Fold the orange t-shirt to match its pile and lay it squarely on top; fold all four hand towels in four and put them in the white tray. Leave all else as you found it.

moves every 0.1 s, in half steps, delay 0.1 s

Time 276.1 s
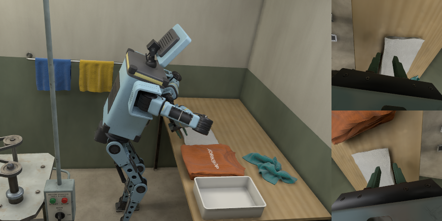C528 R566780685546588508412547487034e578714615 L558780733546588507587453514034e545726805

R511476503500512523500 L521474504493486521500
R510484504505524518503 L531482502489474514503
R510488507507530515500 L545488502489470512500
R510490510506530514503 L558490503489470512503
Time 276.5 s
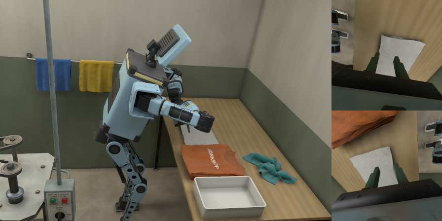C528 R568775685532595505405532499040e578710612 L563775733532594506590467527040e545723807

R509492511506530514500 L568490504489468512500
R509492514507532515503 L574492504489468512503
R510492515507532515500 L578492500489470512500e512490487
R509494517507530515503 L579492499489470512503e515490481
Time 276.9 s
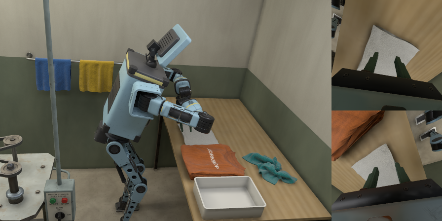C528 R570773688522597504405521523046e578711612 L578773734522597504584479550046e546722805

R507494518507530515500 L578492497489470512500e515494479
R505496518506530514503 L574496499489468512504e515498476
R503496520506530514500 L565496496487468510500
R503498520509530514503 L556496493487470510500
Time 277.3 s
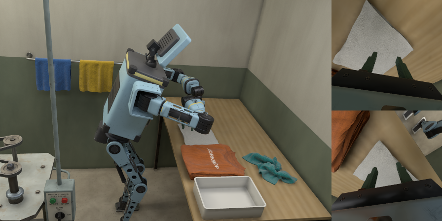C528 R571772692512599505411509545052e578713614 L594772734512599499571492570053e550721800

R505498518506532511500 L544498492492470509500
R503500517503532508500 L534500491496470507503
R502502518502530507500 L530502490499468504500
R503504520500530506503 L528504488500468503500
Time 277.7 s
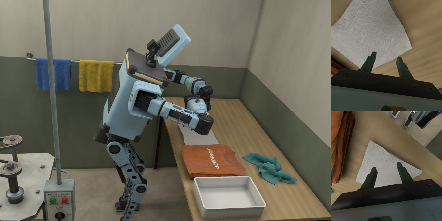C528 R572772696505600506424500565055e578715617 L603772732506600496553500585056e553721793

R505506521497532503500e506504525 L525506485500468503500
R503510520499532501500e505504527 L525508485500468503503
R502512521499532501500 L524510484500470503500
R502512524499530504503 L522510483501470501500
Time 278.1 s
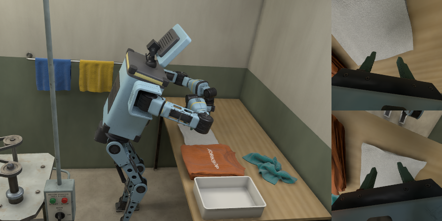C528 R573774700504600504441499581058e579717622 L609773729505600497531501595059e556722786

R502514524499530504500 L519514480501468501500
R500514525497532503500 L519516477500468503503
R498516526499532501500 L515518476500470503500
R498518526500530503500 L514518477500470503500
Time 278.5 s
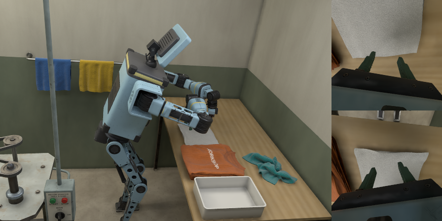C528 R573776706502600502462499593061e578720629 L613777724503600499508501600062e558724778

R498518523500526503500 L511516477500474503500e506498467
R499514521499522501503 L508514480500478503500
R499512516499518501500 L505512483501482501500
R497510511499514501500 L501512487500486500503
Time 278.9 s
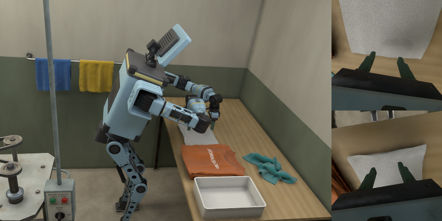C528 R572780711501600501480499598064e578724634 L615780720500600500489500599062e559724771

R499506507
R500502503 L501500499500498500500
hold
L500500500
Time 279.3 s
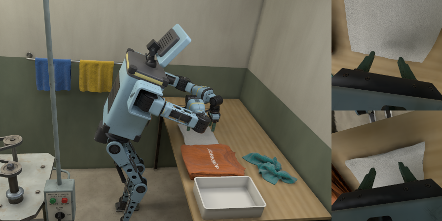C528 R572781712500600500485500599064e577724635 L615781719500600500485500599065e559724770

hold
hold
R501508499 L500510503
R503518497 L500520503
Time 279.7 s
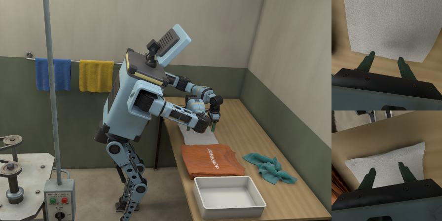C528 R572782712500600500485500599064e577724635 L615782719500600500485500599065e559724770

R501528496 L499530504
R501534496 L500532506
R501536496 L499536507
R501532496e497510494 L500534506
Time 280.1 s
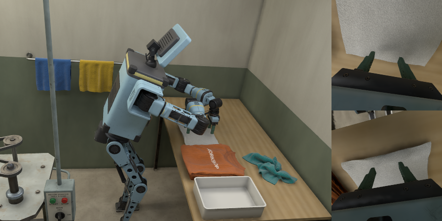C528 R573789711500600500485500599064e576728634 L615789720500600500485500599065e557728770

R503528494e497506494 L500530506
R503522497e497506494 L500524503
R501512499 L499512501
hold
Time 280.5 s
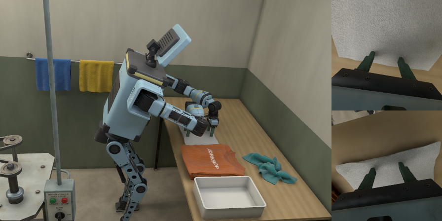C528 R573793710500600500485500599064e575729633 L615794721500600500485500599065e557730770

R500500500
hold
hold
R500502500 L500504500
R500504500 L500506500
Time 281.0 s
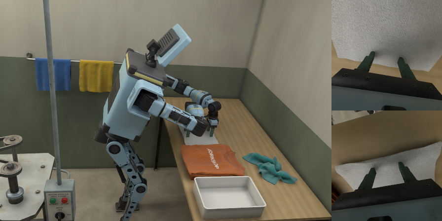C528 R573794710500600500485500599064e575729633 L615794721500600500485500599065e557730770

R500506500 L500508500
R500508500501500501492 L501508499500500500490
R500508500 L500508500
R500506500 L500508500
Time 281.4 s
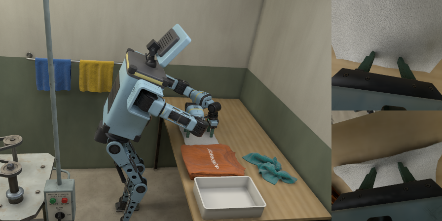C528 R573795710500600501485499599056e575730633 L615795721500600500485500599056e556730769

R499506501
R499508501
R500506500
L500508500
